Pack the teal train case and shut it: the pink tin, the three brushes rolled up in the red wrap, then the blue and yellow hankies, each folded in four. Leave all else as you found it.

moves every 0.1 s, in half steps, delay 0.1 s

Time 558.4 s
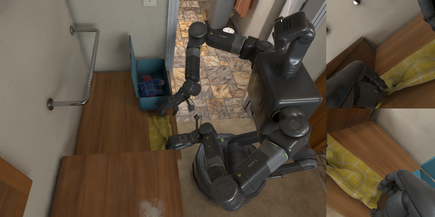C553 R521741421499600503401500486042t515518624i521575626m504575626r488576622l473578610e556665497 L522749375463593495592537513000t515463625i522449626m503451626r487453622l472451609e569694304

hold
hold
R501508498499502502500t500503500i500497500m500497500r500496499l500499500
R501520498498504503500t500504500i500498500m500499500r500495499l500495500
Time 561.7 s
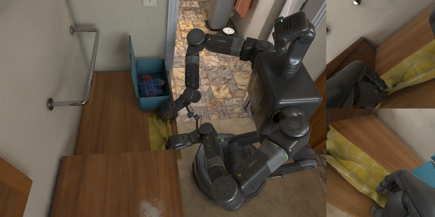C553 R521753420497600503401497490032t515523624i521570626m504571625r488571621l472573610e555673494 L522749375463593495592537513000t514463625i522449626m503451626r487453622l472451609e569694304

R502504501
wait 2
Rt500504500i500495500m500496500r500496500l500496500
R502502501499500497500
R502502501501500496500i500494500m500496500r500496500l500496500
Rt500504500i500494500m500496500r500496500l500495500
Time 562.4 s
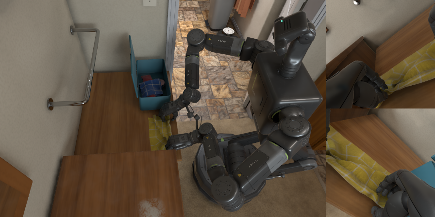C553 R521753420498600503401498490028t515525624i521568626m504568625r488568621l472570610e555673494 L522749375463593495592537513000t514463625i522449626m503451626r487453622l472451609e569694304

R504502501t500504500i500494500m500496500r500496500l500495500
Ri500494499m500496500r500496500l500494500
Rt500504500i500494499m500496500r500496500l500494500
R504500501t500504500i500494500m500496500r500496500l500494500
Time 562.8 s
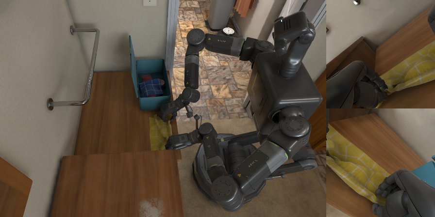C553 R521753420499600503401499490018t515530624i521561626m504563625r488563621l472565610e555673494 L522749375463593495592537513000t514463625i522449626m503451626r487453622l472451609e569694304

R504500501m500496500r500496500l500494500
R504502501t500504500i500496500m500495500r500496500l500494499
Rt500504500i500494500m500495500r500496500l500494499
Rt500504500i500494500m500495500r500496500l500494500
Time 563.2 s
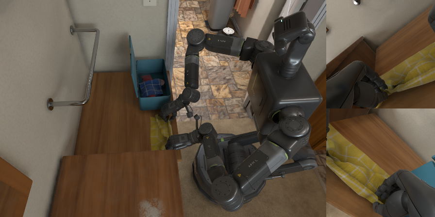C553 R521753420499600503401499490009t515533624i521556626m504558625r488559621l472557610e555673494 L522749375463593495592537513000t514463625i522449626m503451626r487453622l472451609e569694304

R503502502t500505500i500493499m500495500r500496500l500495500
Rt500505500i500493498m500495500r500496500l501496500
Rt500506500m500495500r500496500l501497500
Rt500504500i500497499m500495500r500496500
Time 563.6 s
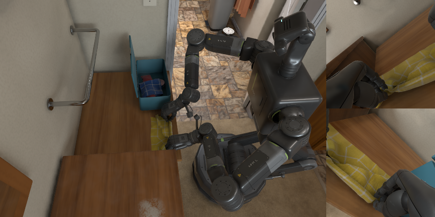C553 R521753420499600503401499490001t515536625i521552626m504552625r488554621l472550609e555673494 L522749375463593495592537513000t514463625i522449626m503451626r487453622l472451609e569694304

Rt501508498i499494498m500499499r500494500
R502502501t502518493i498488495m500496497
Rt503527489i498483493m501494496
Rt503529487i498482492m501493496
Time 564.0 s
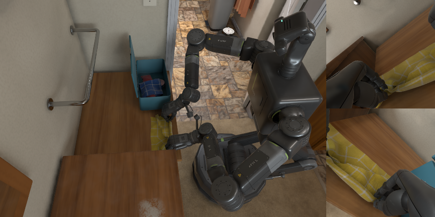C553 R521752420499600503401500490000t515538625i521552626m504550625r488548622l473549609e555672494 L522749375463593495592537513000t514463625i522449626m503451626r487453622l472451609e569694304

Rt504528488m501493497
hold
hold
hold
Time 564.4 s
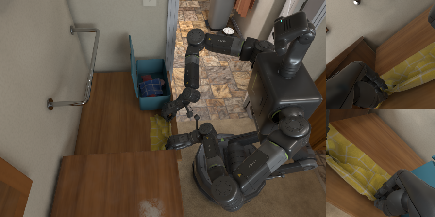C553 R521752420499600503401500490000t515540625i521552626m504549625r488547621l473549609e555672494 L522749375463593495592537513000t514463625i522449626m503451626r487453622l472451609e569694304

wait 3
R502496501 L500492500500502500500
R502488501497500501500 L500488500
R500480500 L498482499501504498500
R499476502496500499500 L500480500499504497500
R496474502 L497476501499504497500
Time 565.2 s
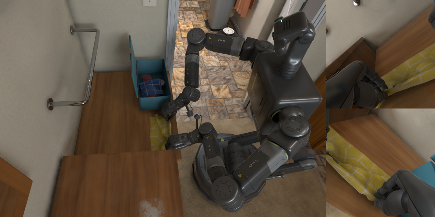C553 R521751420499600502401499490000t515540625i521552626m504549625r488547621l473549609e555672495 L522747375464593496592536512000t514463625i522449626m503451626r487453622l472451609e569693303

R496472502498500499500 L497476501499504497500
R494468501498500499500 L493472500501504496500
R493466500498500496500 L494470498501504496500
R490462500e501470503 L491466499501504496500
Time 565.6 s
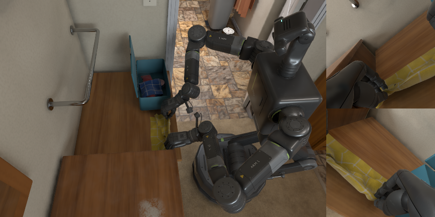C553 R520745420500600500401500490000t515540625i521552626m504549625r488547621l473549609e556669497 L521743375466594497594534509000t514463625i522449626m503451626r487453622l472451609e569690301

R489460502501500496500 L492464502501504496500
R487456501502500494500 L490460500500504493500e493468496
R487456501502500494500 L491458499500502493500e495466494
R489454502501500496500 L491456499500502493500e497468493
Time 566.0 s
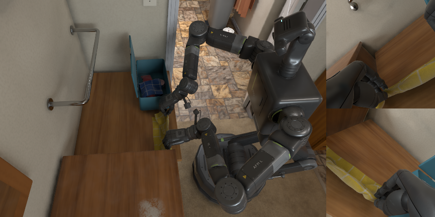C553 R517737421504600500401504490000t515540625i521552626m504549625r488547621l473549609e556663497 L519736375470595498595530506000t514463625i522449626m503451626r487453622l472451609e569684300

R492452502501498496500 L493456500502504494500e499470494
R494448501502498494500 L496452499501506496500
R494444501502500494500 L497448501499506494500
R494442501501500496500 L499442502499506494500
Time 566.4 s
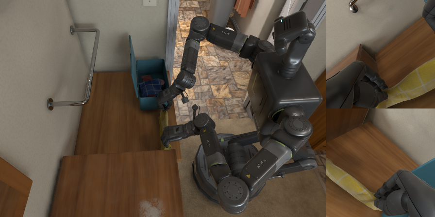C553 R515728421507600501401508489000t515540625i521552626m504549625r488547621l473549609e556657497 L517727375474597499597526504000t514463625i522449626m503451626r487453622l472451609e569678298

R496442502499498494500 L500442500501504496500
R496448502e506470502 L500450500501504496500
R499458502501498496500 L500460500501504496500
R500476500 L500476500
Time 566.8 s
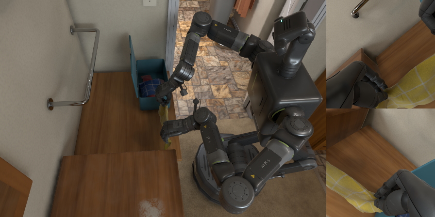C553 R514716421511599501401511489000t515540625i521552626m504549625r488547621l473549609e558651498 L517716375478598500598522501000t514463625i522449626m503451626r487453622l472451609e569672297

L500490500
hold
hold
hold
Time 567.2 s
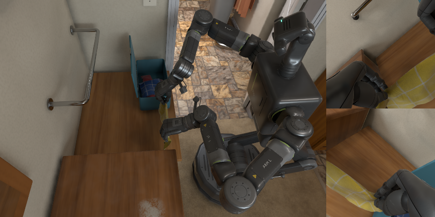C553 R514714421512599501402512488000t515540625i521552626m504549625r488547621l473549609e558649498 L517713375479598500598521500000t514463625i522449626m503451626r487453622l472451609e569671297

hold
hold
hold
hold
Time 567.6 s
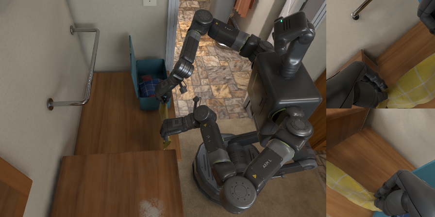C553 R514714421512599501402512488000t515540625i521552626m504549625r488547621l473549609e558649498 L517713375479598500598521500000t514463625i522449626m503451626r487453622l472451609e569671297

hold
hold
hold
hold
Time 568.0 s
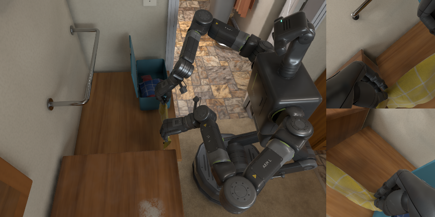C553 R514714421512599501402512488000t515540625i521552626m504549625r488547621l473549609e558649498 L517713375479598500598521500000t514463625i522449626m503451626r487453622l472451609e569671297

hold
R506498502502500494500 L506498502499500497500
R511498502502500487500 L511498502499500494500
R513496499501500481500 L513496502498500492500e498488499
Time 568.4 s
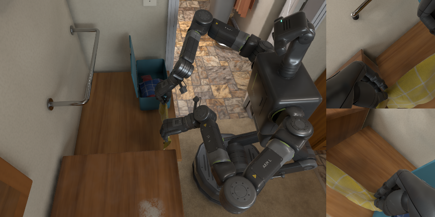C553 R514714421514599502402514488000t515540625i521552626m504549625r488547621l473549609e558649498 L517713375480598500598520500000t514463625i522449626m503451626r487453622l472451609e569671297

R514498500501500477500 L518498502500500490500
R516498501504502473500 L521498502501500488500
R518500502505502472500 L522498503500500486500
R519498501504500469500 L521496502500500486500
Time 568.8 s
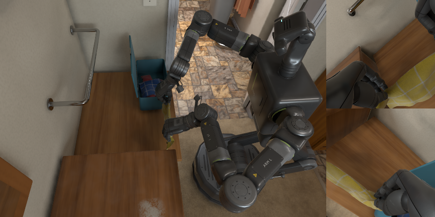C553 R517714421530595503405530489000t515540625i521552626m504549625r488547621l473549609e557649496 L520713375486599500599514500000t514463625i522449626m503451626r487453622l472451609e569669297

R521500502504500469500 L521496502500500486500
R522500500504500469500 L521498502499500487500
R522500500503500468500 L522498503499500487500
R519498501503500471500 L522498503500500486500
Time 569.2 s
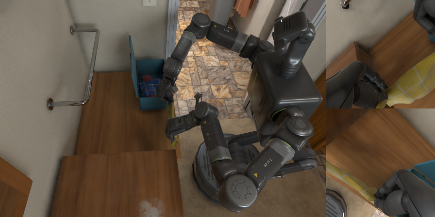C553 R522714421550587506414550490000t515540625i521552626m504549625r488547621l473549609e555651492 L525713375497600500600503500000t514463625i522449626m503451626r487453622l472451609e568668297

R518500502505500472500 L521498502500500486500
R518500502502500475500e492506480 L518498502499500487500
R516500501503502478500 L516498501500500490500
R513498502502502482500 L513496502500500493500
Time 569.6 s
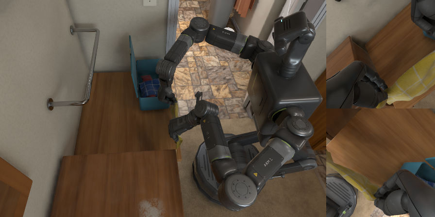C553 R526714421567574507426567492000t515541624i521552626m504549625r488547621l473549609e553653488 L529713375506600500600494500000t514463625i522449626m503451626r487453622l472451609e568667298

R511500502502500487500 L512498501499500494500
R506498502500500493500
hold
hold
